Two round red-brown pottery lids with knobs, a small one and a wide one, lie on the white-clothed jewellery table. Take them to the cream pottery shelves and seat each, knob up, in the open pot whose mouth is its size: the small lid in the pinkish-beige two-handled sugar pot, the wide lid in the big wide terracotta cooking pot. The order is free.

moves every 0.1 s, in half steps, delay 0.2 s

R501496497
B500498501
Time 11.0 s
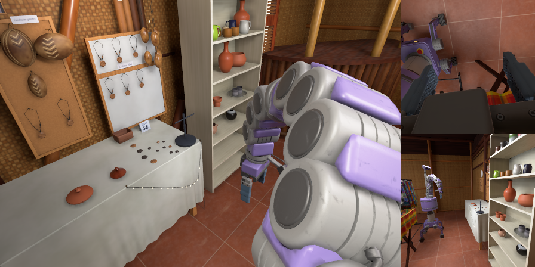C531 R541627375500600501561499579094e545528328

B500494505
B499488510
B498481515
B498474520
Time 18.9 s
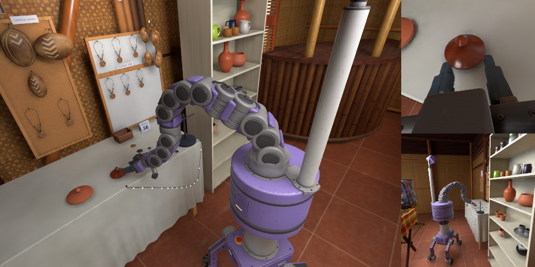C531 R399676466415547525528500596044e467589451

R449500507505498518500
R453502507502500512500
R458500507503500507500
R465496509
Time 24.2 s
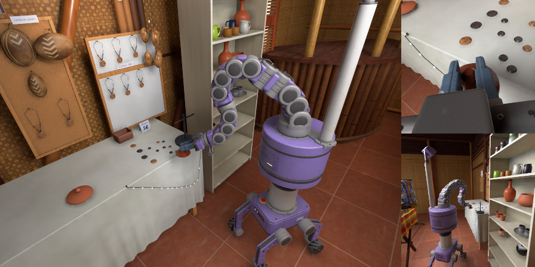C531 R470666497406534506506500600022e524588500

B443463500
B447466499
B450468499
B453470500
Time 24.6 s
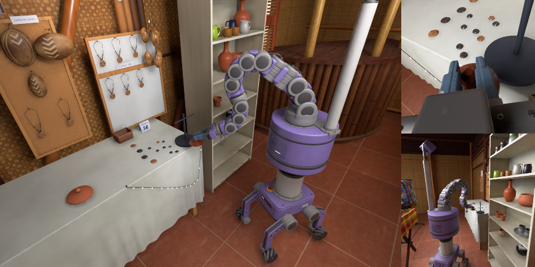C531 R488666522406535506506500600022e542588525

B457473500
B462476500
B468479500
B473482500
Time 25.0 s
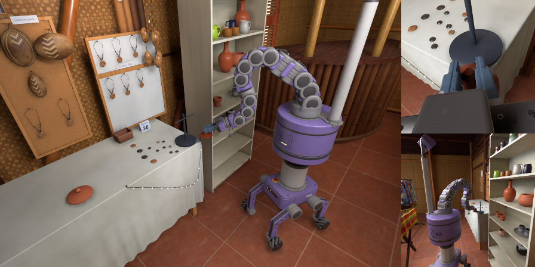C531 R502667542406535506506500600022e556588544

B478486500
B484490500
B490493500
hold
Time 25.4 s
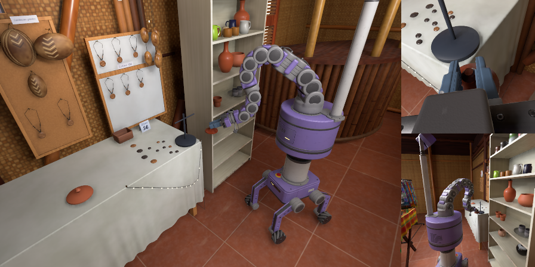C531 R510667554406535506506500600022e565588556

hold
R502496499
hold
hold
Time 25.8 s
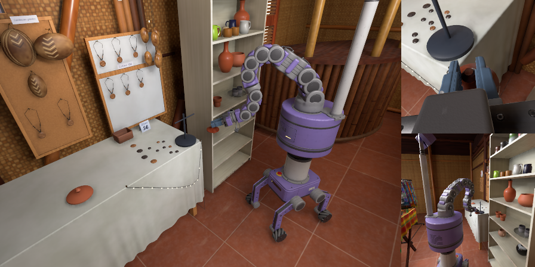C531 R512667556406535506506500600022e566588558

hold
R505502507
R508506514500502500500
R510514515499502498500
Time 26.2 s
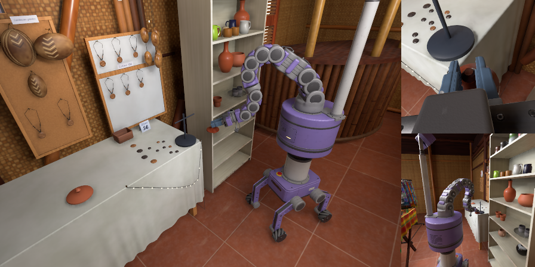C531 R512667556406535506506500600022e566588559

R510512515499502498500
R509508514500502500500
R508504514
R506502517501504502500
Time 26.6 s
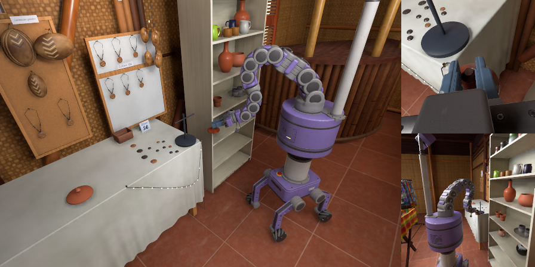C531 R513670559407536507507500600022e566590561

R507502519
R509502518501502502500
R509504518501502502500
R510504515
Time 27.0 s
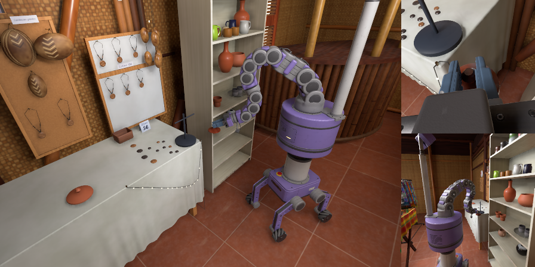C531 R515671563407535509509500600022e566593563

R510506515500502500500
R511508517500504500500
R519522538500506500500
R532538563500508500500
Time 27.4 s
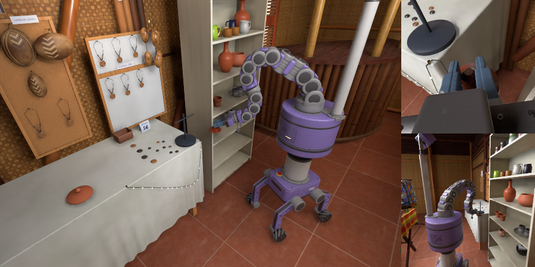C531 R516673567407534510511500599022e567595566

R540548577500510500500
R543546580500512500500
R547548578500512500500
R548546576500510500500
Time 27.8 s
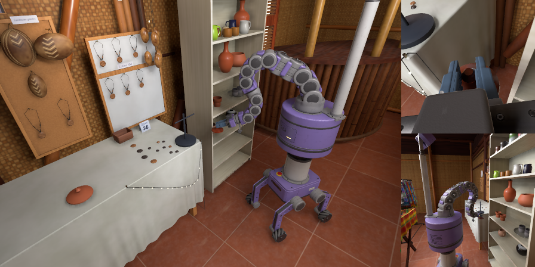C531 R522681579407534515516500599022e568603575

R543544578500510500500e590562673
R533542582500510500500e693584743
R518536602501510504500e738584705
R505538626505508502500
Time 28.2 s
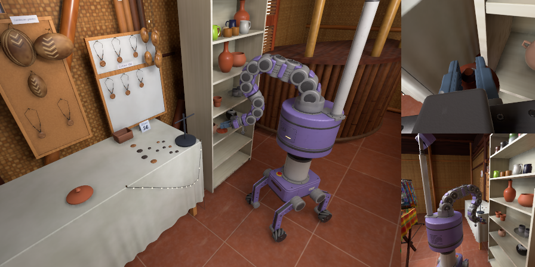C531 R531692594409536522523500597022e575616592

R499540648510506503500
R494538654513506499500
R494534631
R492516569505504496500
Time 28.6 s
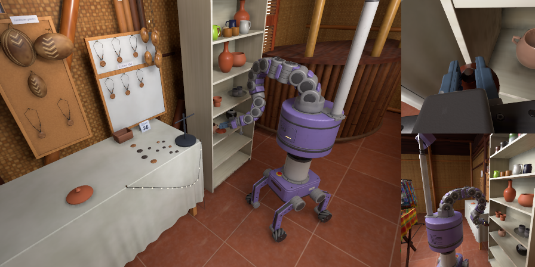C531 R528697605409534525528505596022e594623614

R490500519
hold
R500496500
hold
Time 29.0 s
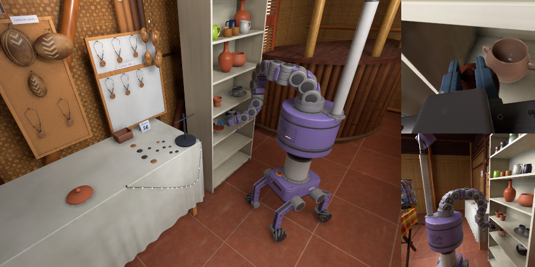C531 R526702623411535529531500595022e597625618

hold
R498498507500506500500
R496500519500512500500
R494504530500518500500
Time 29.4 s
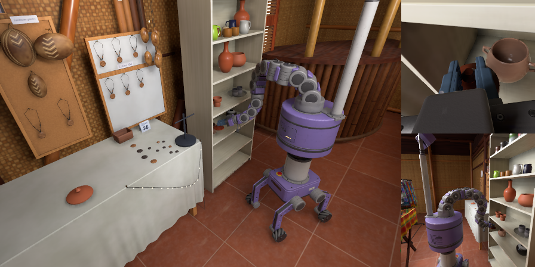C531 R526702623411535529531500595022e597625618

R493506539500524500500
R490508542500528500500
R492508546502530499500
R486506553502530499500e432506451
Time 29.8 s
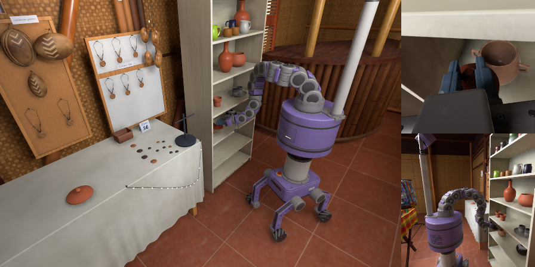C531 R525703630415535540542500591022e592625613

R476504556500528500500
R466502556500520500500
R460494554501514502500
R464494541500508500500
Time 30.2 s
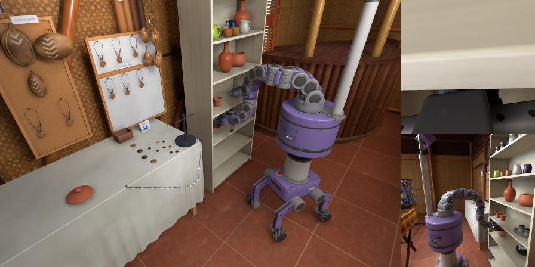C531 R521706641425535556560500580022e579626604

R470494528500506500500
R483496517
R491496510
R497498503
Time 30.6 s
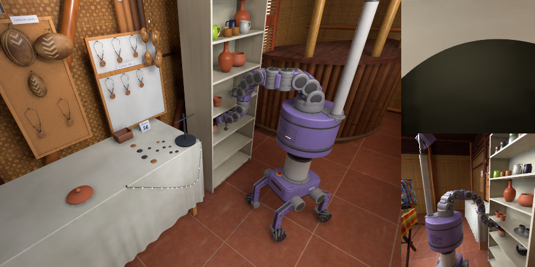C531 R513706650429535561565500576022e571628599

R500500500
R501504497
R501506497
R502508499
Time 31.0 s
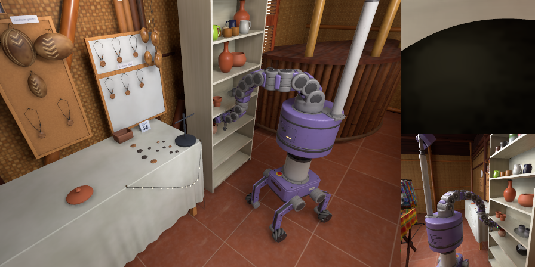C531 R512707652429535562566500575022e569629599

R504508499
hold
R504504500
hold
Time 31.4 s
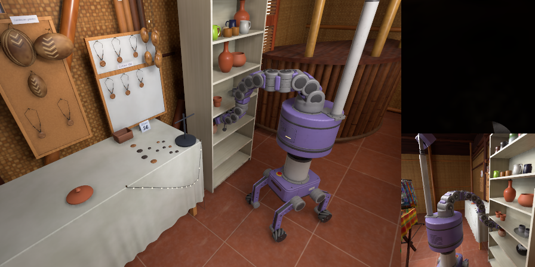C531 R512708652429534562565500576023e569631598

hold
R504500499
R505498496
R503500497
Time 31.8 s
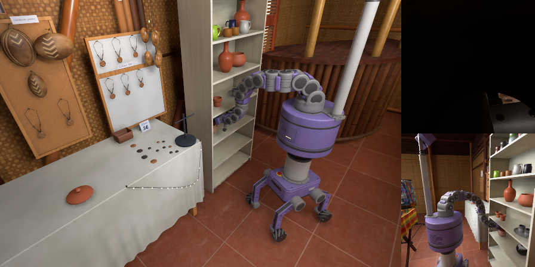C531 R512708652429534562565500576022e569632598

R502504499
hold
hold
hold
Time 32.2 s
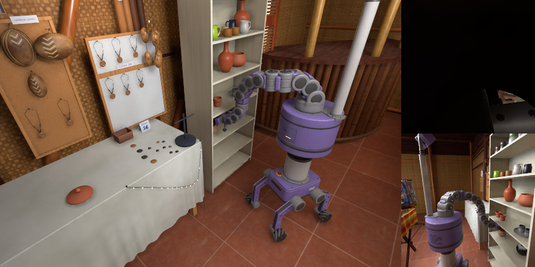C531 R512709651429534562566500575022e569631597

R502504499499500498521
hold
hold
hold
hold
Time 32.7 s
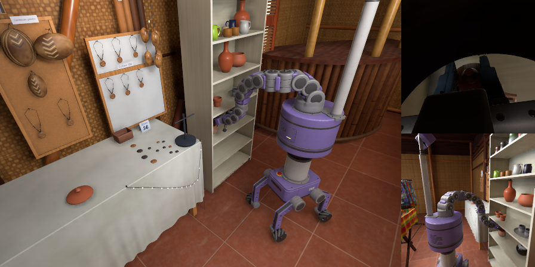C531 R512710651429535562566500575037e568632597

hold
R512494491
R528494479
R547492461500498500500
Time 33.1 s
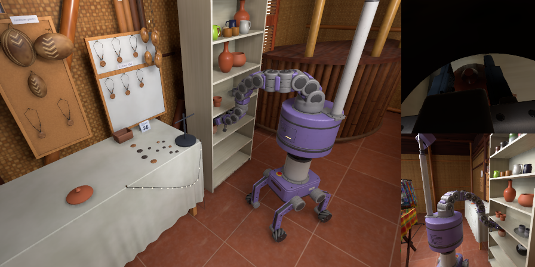C531 R512709651429535562566500575043e569632597

R559488441500496500500
R565484424501490502500
R563482412501484502500
R554476407498480501500
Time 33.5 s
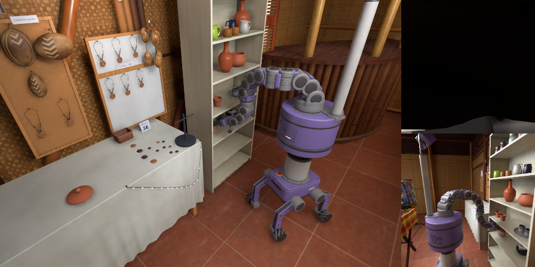C531 R522708641428535560564500577043e575629599

R541468401498478501500e567496547
R524460401498476501500
R506456397499474498500
R486448401499476496500
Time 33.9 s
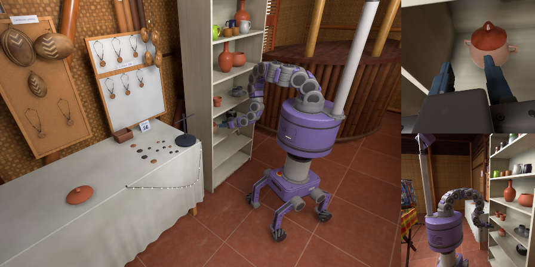C531 R533703620421536550553500585043e591627608

R469446403496478495500
R460442406498478494500
R460444406497478493500
R459440409497478493500
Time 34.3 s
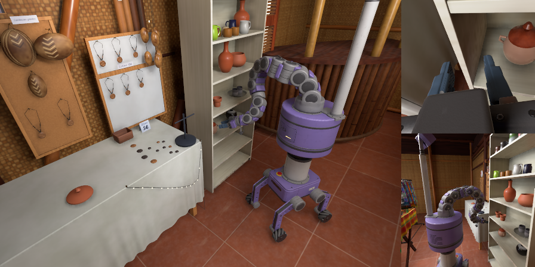C531 R529693600415539536539500592043e591620607

R460442411498478494500
R460442411498478494500
R461444410497480493500
R464446411499480492500
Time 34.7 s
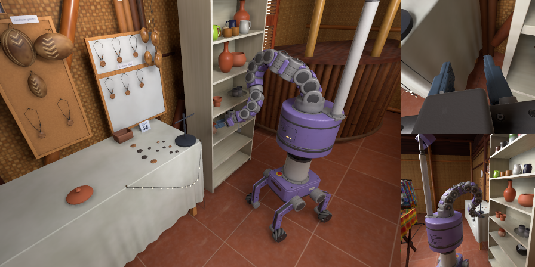C531 R520681580413545522524500597043e584606598

R467450418500482494500
R473458435499486496500
R482470453499490496500
R489478472499492498500
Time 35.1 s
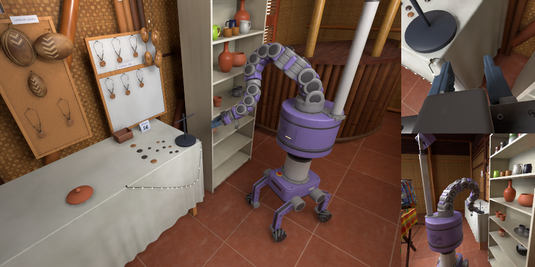C531 R512670562414550510511500599043e579592587

R496488489e504498499
hold
hold
hold
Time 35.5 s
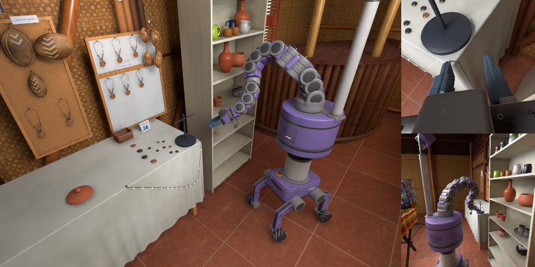C531 R510667557414551506507500600043e578587584

B501501500
B504503500
B508506500
B513509500
B517513500
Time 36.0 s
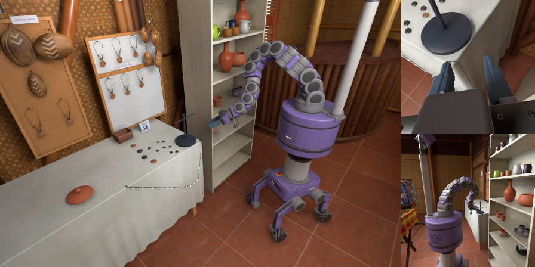C531 R509667557414551506507500600043e578587584

B522516500
B526518500
B530521500
B533523501
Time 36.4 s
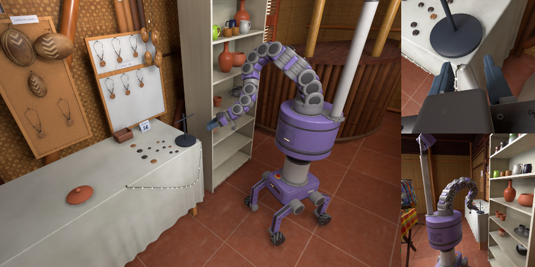C531 R505667549414551506507500600043e573587576

B537526501
B541528500
B544531500
B547533500
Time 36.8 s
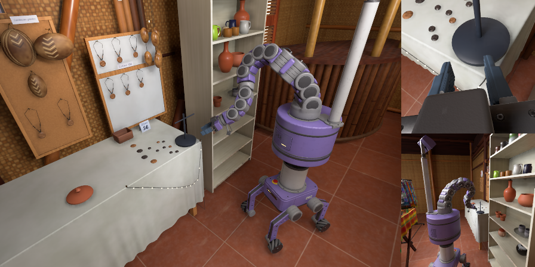C531 R495667534414551505506500600043e563587561

B550535501
B553537501
B555539500
B557540500
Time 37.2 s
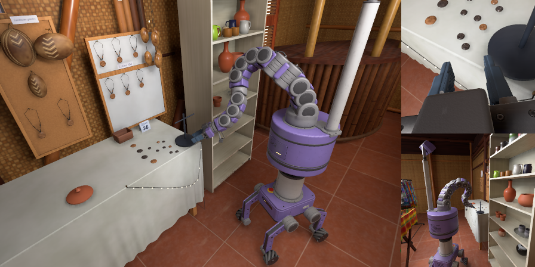C531 R481667514414551505506500600043e550587541

B558541501
B559542501
B561543500
B562543500
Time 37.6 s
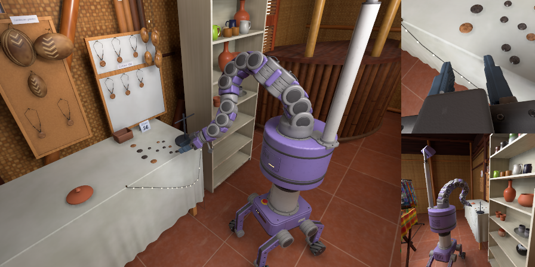C531 R465667489414551505506500600043e533587516

B562543501
B562543501
B561543501
B561543500
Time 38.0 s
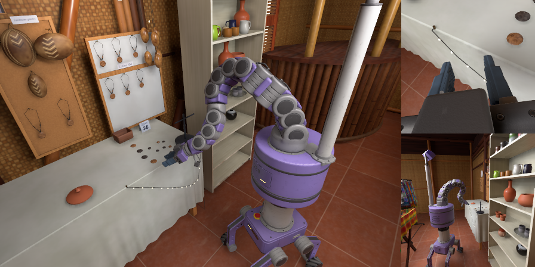C531 R447667462414551505506500600043e516587489

B559542500
B559542501
B556540501
B554538500
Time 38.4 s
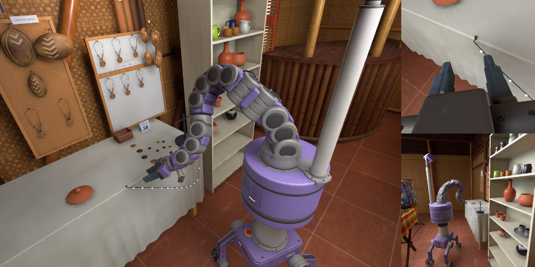C531 R430667435414551505506500600043e498587462

B552537500
B551535501
B548533501
B545531500
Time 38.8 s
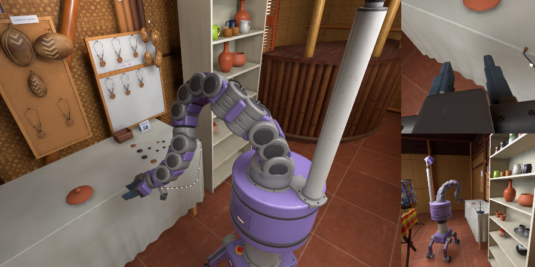C531 R414667410414551505506500600043e482587438

B541530500
B538527500
B534524501
B530521501
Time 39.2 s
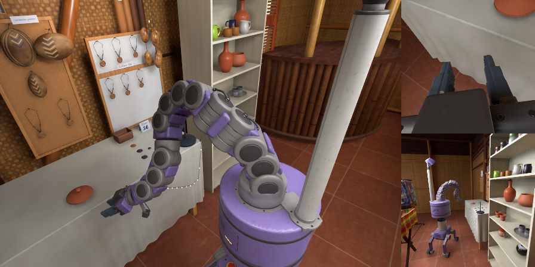C531 R401667390414551505506500600043e469587418

B526518500
B522515500
B518513500
B513510500
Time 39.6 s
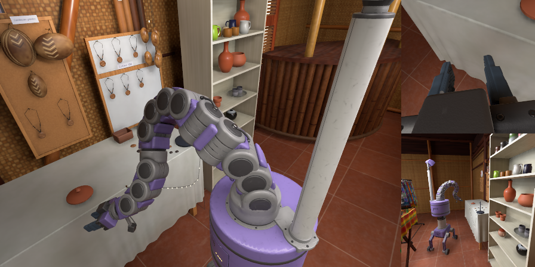C531 R392667376414551505506500600043e460587404

B509506500
B505503500
hold
hold
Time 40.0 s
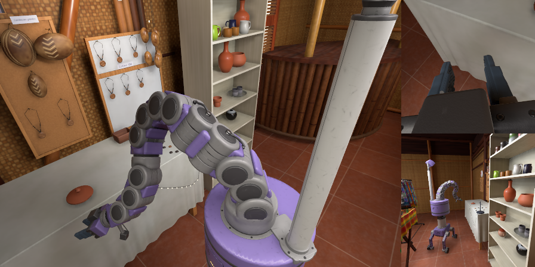C531 R388667369414551505506500600043e456587398

hold
hold
hold
R494500517500502500500
